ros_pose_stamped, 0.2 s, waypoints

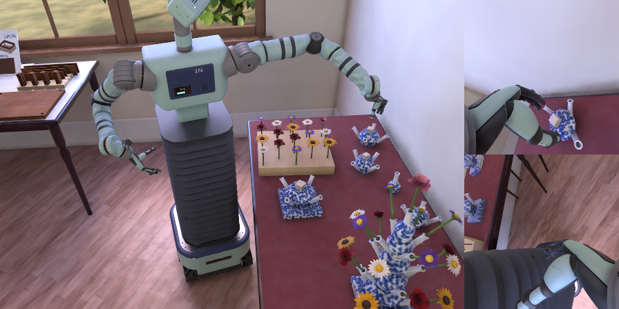R 124 -201 818, -33 92 -23, 55 -2 -84, 81, tips 13 -10 103, 18 89 104, 3 90 105. L 244 774 898, 1 -1 -100, 51 -86 1, 53, tips 13 -7 104, 20 -72 106, 5 -72 106. Base. Camera 1444 -171 1781, -78 18 -60, 27 96 -6
right_pose: {position: {x: 0.1243, y: -0.2011, z: 0.8176}, orientation: {x: -0.710, y: -0.332, z: -0.059, w: 0.618}}
right_gripper: {position: 0.0806}
right_thumb: {thumb_x: 0.0126, thumb_y: -0.0103, thumb_z: 0.1033}
right_index: {index_x: 0.0178, index_y: 0.0890, index_z: 0.1043}
right_middle: {middle_x: 0.0034, middle_y: 0.0896, middle_z: 0.1053}
left_pose: {position: {x: 0.2439, y: 0.7744, z: 0.8975}, orientation: {x: 0.965, y: 0.262, z: 0.005, w: 0.004}}
left_gripper: {position: 0.0528}
left_thumb: {thumb_x: 0.0128, thumb_y: -0.0068, thumb_z: 0.1045}
left_index: {index_x: 0.0204, index_y: -0.0722, index_z: 0.1057}
left_middle: {middle_x: 0.0054, middle_y: -0.0721, middle_z: 0.1057}
base: {forward: 0.0000, left: 0.0000, turn_left: 0.000}

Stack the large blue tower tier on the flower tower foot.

right_pose: {position: {x: 0.1250, y: -0.2019, z: 0.8173}, orientation: {x: -0.708, y: -0.333, z: -0.059, w: 0.621}}
left_pose: {position: {x: 0.1887, y: 0.8033, z: 0.8677}, orientation: {x: 0.935, y: 0.354, z: 0.001, w: 0.001}}
left_gripper: {position: 0.0529}
left_thumb: {thumb_x: 0.0135, thumb_y: -0.0074, thumb_z: 0.1046}
left_index: {index_x: 0.0200, index_y: -0.0728, index_z: 0.1056}
left_middle: {middle_x: 0.0056, middle_y: -0.0725, middle_z: 0.1058}
base: {forward: 0.0001, left: 0.0001, turn_left: 0.000}
